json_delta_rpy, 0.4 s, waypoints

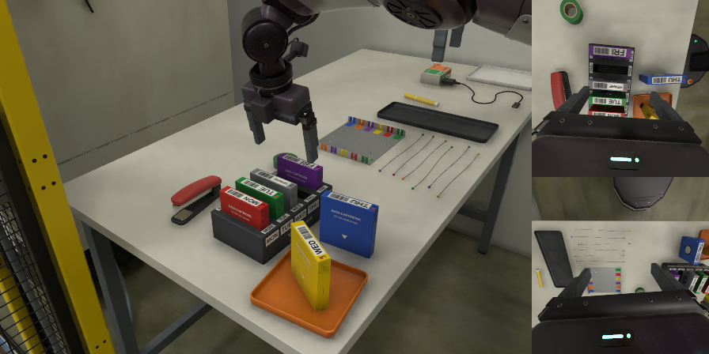R 455 -231 308, 0 0 -100, 0 100 0, 110. L 630 89 189, -2 -22 -98, -99 11 0, 110. Camera 239 697 550, 50 -70 -51, -82 -56 -4

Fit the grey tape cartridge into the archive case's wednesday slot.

{"done": true}
